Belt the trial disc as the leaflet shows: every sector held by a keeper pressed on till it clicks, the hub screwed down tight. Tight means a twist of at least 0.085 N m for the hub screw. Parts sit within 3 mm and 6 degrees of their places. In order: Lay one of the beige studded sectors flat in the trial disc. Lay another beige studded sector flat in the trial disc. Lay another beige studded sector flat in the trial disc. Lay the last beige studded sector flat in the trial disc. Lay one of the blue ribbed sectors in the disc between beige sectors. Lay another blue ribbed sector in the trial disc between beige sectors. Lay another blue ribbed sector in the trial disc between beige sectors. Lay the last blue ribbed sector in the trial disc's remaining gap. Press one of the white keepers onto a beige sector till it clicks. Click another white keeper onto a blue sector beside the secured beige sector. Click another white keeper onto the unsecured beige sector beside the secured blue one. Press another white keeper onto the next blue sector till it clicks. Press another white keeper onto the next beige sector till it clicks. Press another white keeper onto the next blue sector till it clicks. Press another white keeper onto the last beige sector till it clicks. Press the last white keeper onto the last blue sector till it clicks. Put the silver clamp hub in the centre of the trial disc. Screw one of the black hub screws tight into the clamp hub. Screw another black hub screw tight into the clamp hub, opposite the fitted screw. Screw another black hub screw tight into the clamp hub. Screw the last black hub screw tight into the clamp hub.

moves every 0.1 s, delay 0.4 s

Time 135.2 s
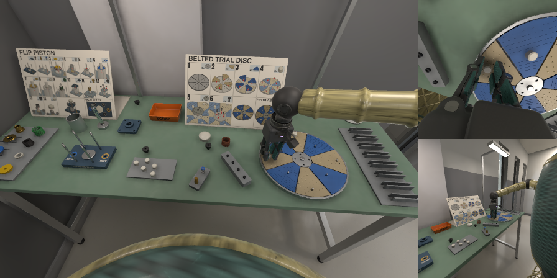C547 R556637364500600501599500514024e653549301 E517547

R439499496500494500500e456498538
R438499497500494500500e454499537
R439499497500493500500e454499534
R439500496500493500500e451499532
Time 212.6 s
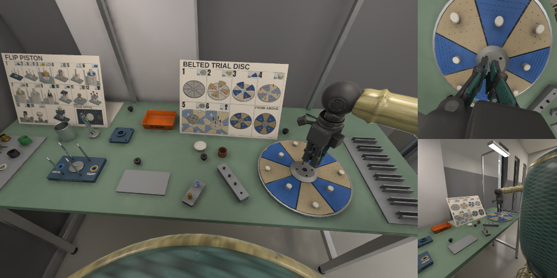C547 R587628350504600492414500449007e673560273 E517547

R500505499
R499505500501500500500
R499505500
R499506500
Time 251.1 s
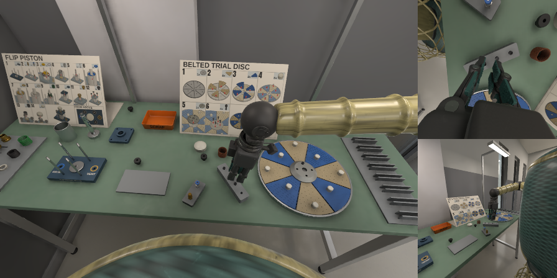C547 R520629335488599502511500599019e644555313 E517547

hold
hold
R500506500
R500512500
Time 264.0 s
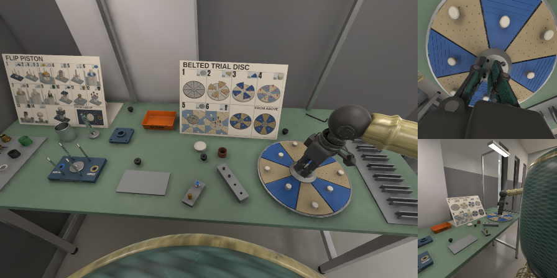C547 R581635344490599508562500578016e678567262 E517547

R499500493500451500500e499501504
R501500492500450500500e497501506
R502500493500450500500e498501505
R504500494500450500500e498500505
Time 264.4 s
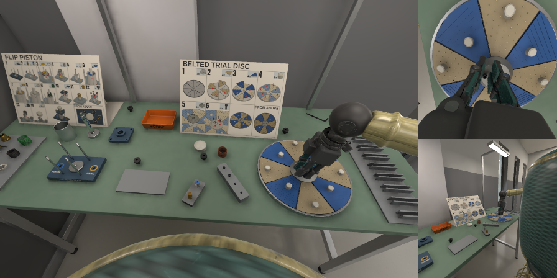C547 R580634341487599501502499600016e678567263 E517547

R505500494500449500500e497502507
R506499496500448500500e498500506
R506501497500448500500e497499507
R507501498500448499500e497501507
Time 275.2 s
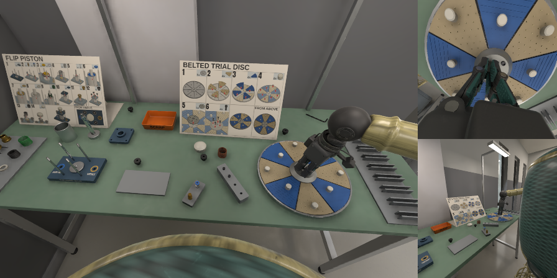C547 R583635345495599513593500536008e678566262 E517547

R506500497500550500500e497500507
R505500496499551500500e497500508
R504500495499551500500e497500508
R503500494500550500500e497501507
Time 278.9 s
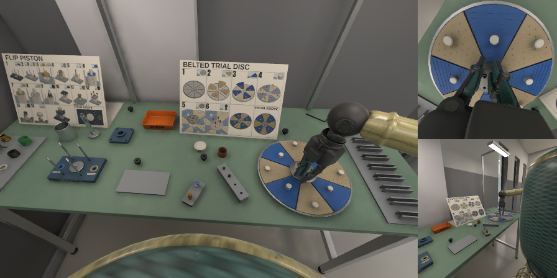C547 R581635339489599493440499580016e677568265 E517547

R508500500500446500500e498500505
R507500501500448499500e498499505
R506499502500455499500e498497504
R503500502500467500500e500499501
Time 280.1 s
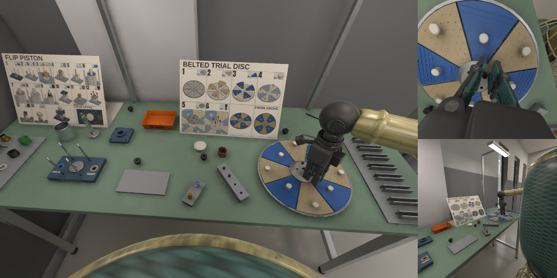C547 R587635338508599490420500440016e675567268 E517547

R494500498500541500500e500503499
R492500499500549500500e502503496
R492500500500552500500e502501495
R492500502500552500500e501501496
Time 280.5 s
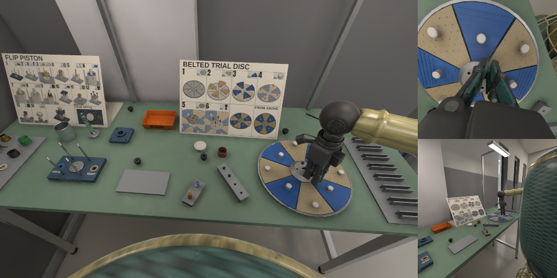C547 R586635337505599489409500459008e676567268 E517547

R492500503500552500500e501500496
R493500505500552500500e503501493
R494500506500552500500e502502494
R495500507500551500500e502499494
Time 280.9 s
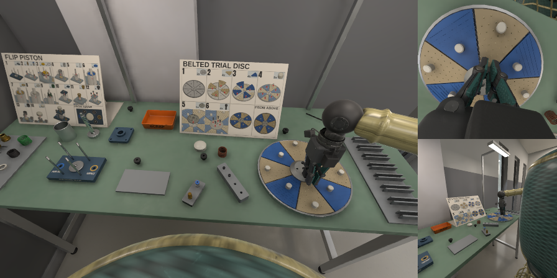C547 R583635337497599488403500523008e676567266 E517547

R496500507501550500500e502497493
R498500508501550500500e502499493
R499500508500550500500e502500495
R500500508500550500500e501499497
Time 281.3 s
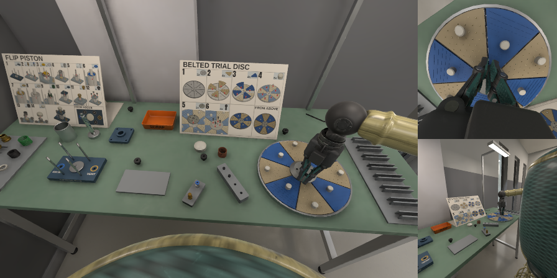C547 R580636339489599493446500584008e677568264 E517547

R502500508500550500500e501498497
R503500507500550500500e501499498
R504500506500550500500e500499500
R505500505500550500500e500499501
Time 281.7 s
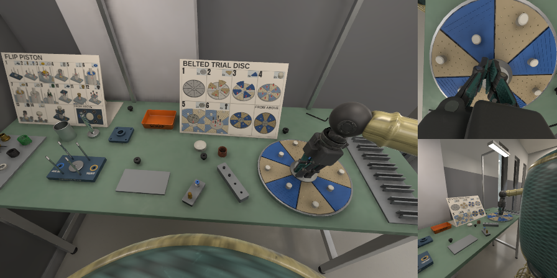C547 R580635342487599503518500598008e678566262 E517547

R506500504500549500500e499499502
R507500503500549500500e498499503
R507500501500550500500e498498504
R507500500500550500500e498498505
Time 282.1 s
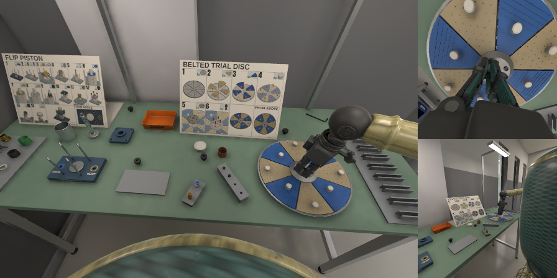C547 R582636345492599511580500560008e678567262 E517547

R507500499500550500500e497499507
R506500497499550500500e497501508
R506500496499550500500e497498507
R505500495500551500500e497500507
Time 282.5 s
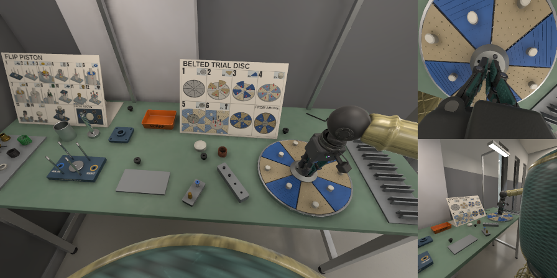C547 R585635346502599514598501482008e677566263 E517547

R504500494500551499500e498502507
R502500494500545500500
R501500495500535500500
R500500497500519500500
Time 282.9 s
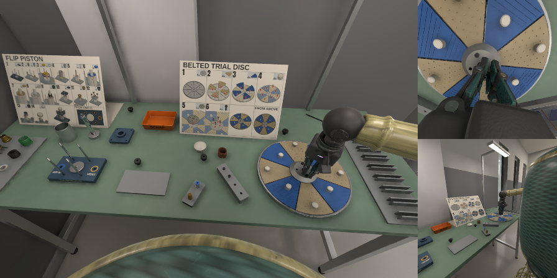C547 R588635344509599509567501426008e676565266 E517547

hold
hold
R500500500500500500514
R500499500500499500508
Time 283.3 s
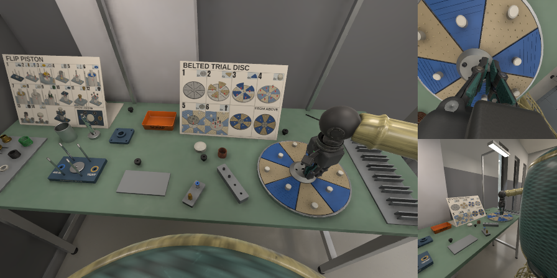C547 R589636342513599503514501401008e676566267 E517547

R499498501500496500500
R498498503500484500500e500501499
R498499504500471500500
R497500505500459500500e502501495
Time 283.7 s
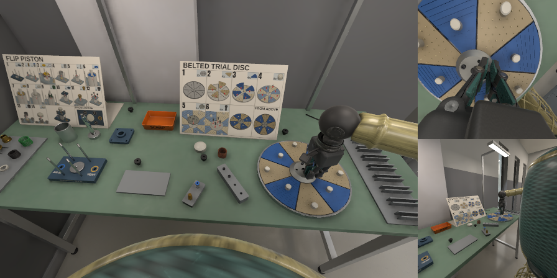C547 R589636342513599503512501401016e676566267 E517547

R496499506500452500500e502500495
R494501506500449500500e502502495
R494500505500450500500e503501493
R493500503500450500500e503501493
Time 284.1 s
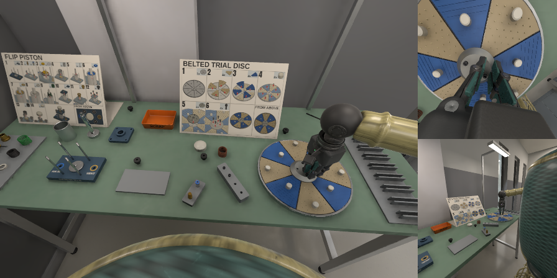C547 R588634343512599506542501409016e676564266 E517547

R492500502501450500500e503501493
R492499501501450500500e502501494
R492500499500450500500e502501495
R492500498500450500500e502503496
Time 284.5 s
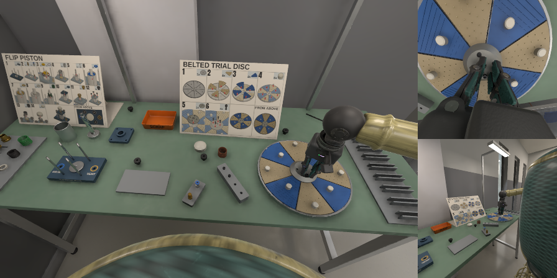C547 R586635345505599512592500462016e677565264 E517547

R493499497500450500500e501503498
R493500495500450500500e501501498
R495500494500450500500e501502498
R496500493500450500500e499502502
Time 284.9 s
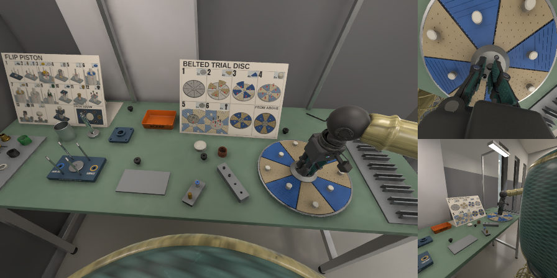C547 R583635345495599513594500534016e678566262 E517547

R497500493500450500500e499501503
R498500493500450500500e500501502
R500501492500450500500e498503504
R502499493500450500500e499501504
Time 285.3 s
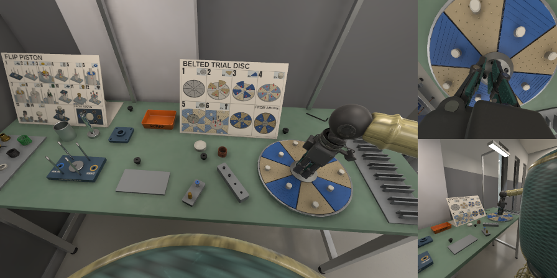C547 R580634343488599507546499589016e678566262 E517547

R502500493500450500500e497500507
R503500494500449500500e498500506
R504500494500448500500e497500507
R506500495500448499500e497499507
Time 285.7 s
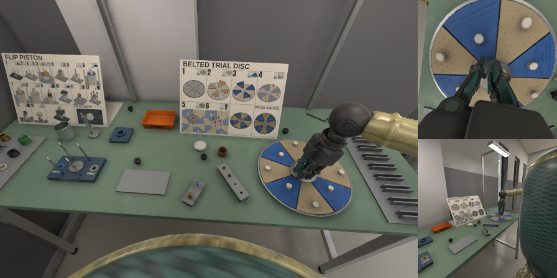C547 R580635340487599497474499596016e677567263 E517547

R507499497500449499500e498499506
R508499499500448500500e498499505
R508500500500447500500e497500506
R507501501500448500500e497499506
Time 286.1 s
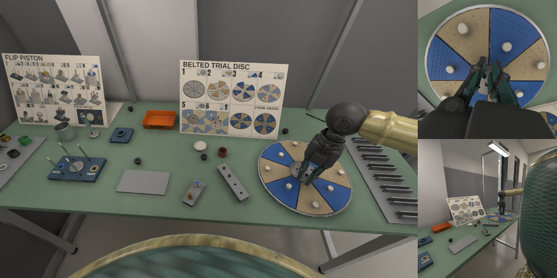C547 R582635337494599489410500543016e676567266 E517547

R506500502500455499500e498498504
R504499503500466499500e499500503
R501500501500482500500e499500501
hold
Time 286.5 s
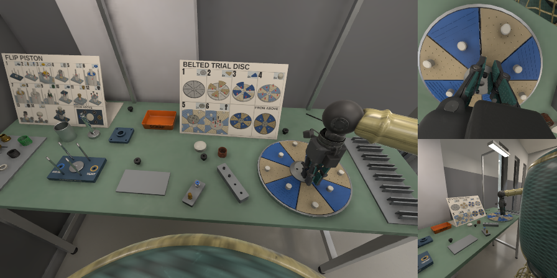C547 R586636337504599489405500468016e676568268 E517547

R500500500
hold
R500500500500501500484
hold
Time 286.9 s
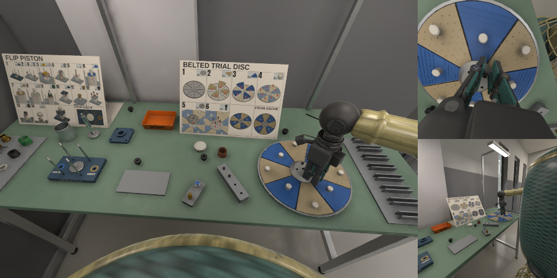C547 R587635338508599491420501440016e675566268 E517547

R499500499500506500500
R497500499500519500500
R495500498500532500500e500502500
R493500498500543500500e501503498
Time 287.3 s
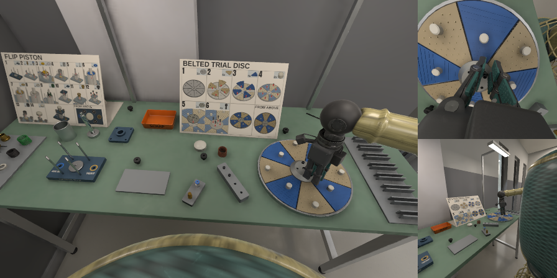C547 R587635338508599491420500440009e676566268 E517547

R492500499500550500500e502502496
R492500501500553500500e502501495
R492500502500553500500e502501495
R492500504500552500500e503502494
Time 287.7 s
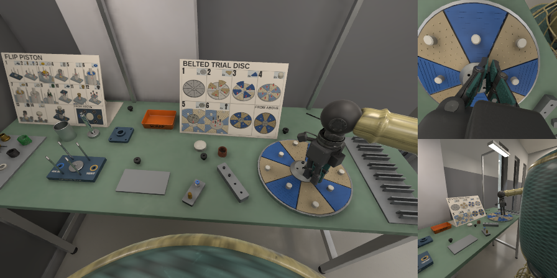C547 R585636337503599488402500479008e676567267 E517547

R493500505500552500500e501501496
R494500506500552500500e502500494
R495500507500551500500e502499495
R497500507500550500500e503500493
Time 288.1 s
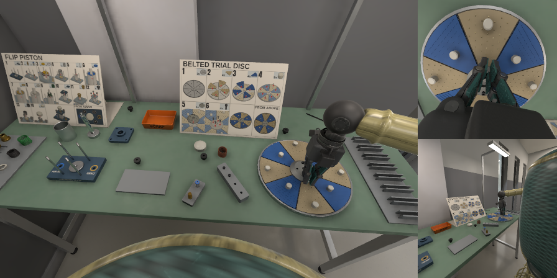C547 R582635337494599489411500546008e677567266 E517547

R498500508500550500500e503499494
R499500508500549500500e502499495
R500500508500549500500e501499498
R502500507500549500500e501499497
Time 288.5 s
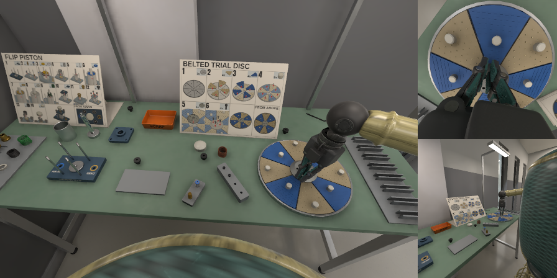C547 R580636340488599497476500597008e677567263 E517547

R503500507500548500500e501498498
R504500506500548500500e501499498
R505500505500549500500e501498499
R506500504500549500500e499499502
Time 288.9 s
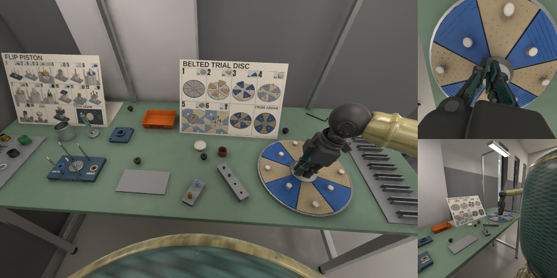C547 R580636343488599505540500592008e678567262 E517547

R506500503500549499500e500497503
R507500501500549499500e498498505
R507500500500550500500e498500505
R507500498500550500500e498498505
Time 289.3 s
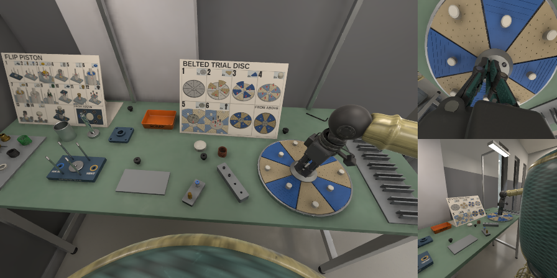C547 R582635345494599512591501542008e678566262 E517547

R506500497500550500500e497500507
R505500496500548499500e498501507
R504500496500544500500e498498505
R503500496500538500500e498500505
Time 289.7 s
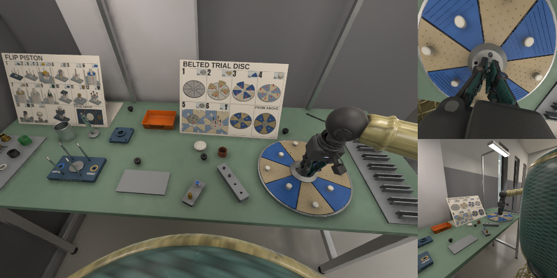C547 R586636345503599513596501471008e677566264 E517547

R502500496500532500500
R501500497500527500500
R500501497500524500500
R500501498500515500500
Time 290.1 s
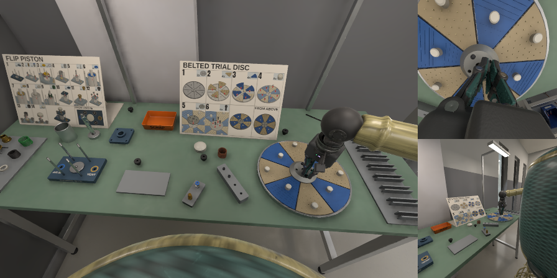C547 R588635344510599508557501418008e676566266 E517547

hold
hold
R499500500500499500515
R499499501500496500508
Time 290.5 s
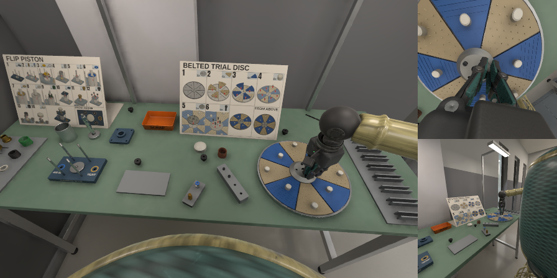C547 R589637342513599504521501402008e676566267 E517547

R499499503500485500500e500502499
R498499504500472500500
R496499505500460500500e501501496
R495499506500452500500e502501495
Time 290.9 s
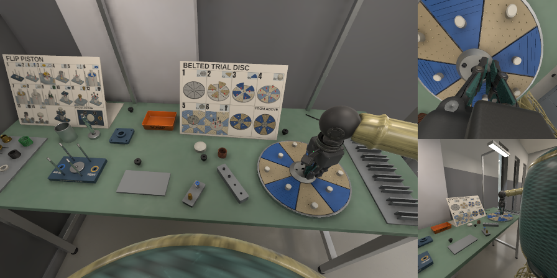C547 R589636342512599504522501402017e676566267 E517547

R494500505500449500500e502501494
R493500504500449500500e503502494
R493500502500450500500e503502493
R492499502501450500500e502499494
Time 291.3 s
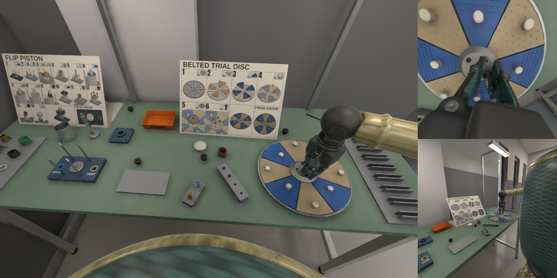C547 R587635344510599509563501422017e676565266 E517547

R492500500501450500500e502501494
R492499499500451500500e502502496
R493500497500450500500e500503498
R493500496500450500500e501503498
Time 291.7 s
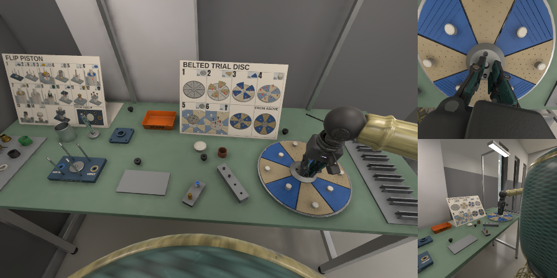C547 R585635346501599513599500486017e677566263 E517547

R494500495500450500500e501501498
R495500494500450500500e499501501
R496500493500450500500e499502502
R498500493500451500500e500501501
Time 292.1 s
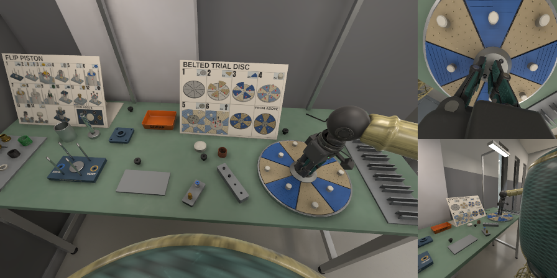C547 R582636345493599511582500557017e678567262 E517547

R499501493500451500500e499502503
R500499493500454500500e499500503
R500499494500458500500e499500504
R500501495502467500500e502502498
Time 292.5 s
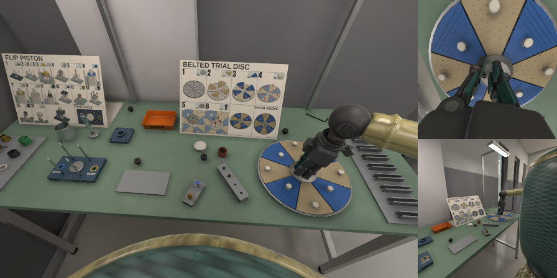C547 R580636342488599503522499597017e678568262 E517547

R501501496506478501500e504503490
R501501497506488501500
hold
hold
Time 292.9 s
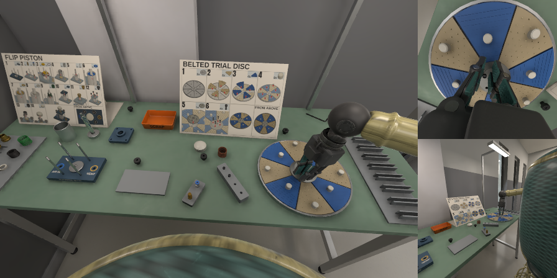C547 R580635339488599496459499591017e677567263 E517547

R499501501500500500483
hold
hold
R499502501
